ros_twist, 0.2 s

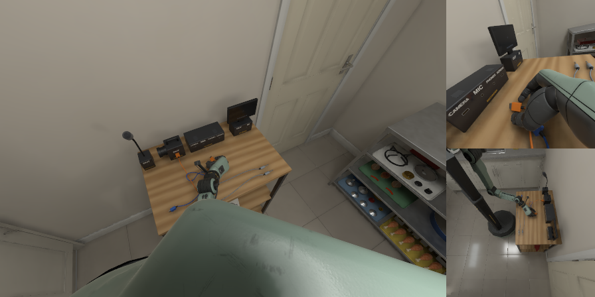R 279 -553 880, 57 -48 -67, -64 -77 0, 18, tips 19 30 149, 20 81 150, 8 53 90, -14 48 80. Base. Head -71 53. Camera 54 -70 1694, 20 -57 -80, -95 -32 0

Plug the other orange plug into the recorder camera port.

twist: {linear: {x: 0.011, y: -0.004, z: -0.020}, angular: {x: 0.00, y: 0.00, z: 0.00}}
gripper: {position: 0.011}
thumb: {thumb_x: -0.002, thumb_y: 0.024, thumb_z: -0.007}
index: {index_x: 0.001, index_y: -0.028, index_z: -0.005}
middle: {middle_x: 0.000, middle_y: 0.000, middle_z: -0.005}
ring: {ring_x: 0.000, ring_y: 0.000, ring_z: -0.006}
cmd_vel: {linear: {x: 0.000, y: 0.000}, angular: {z: 0.00}}
head: {pan: 0.00, tilt: 0.00}
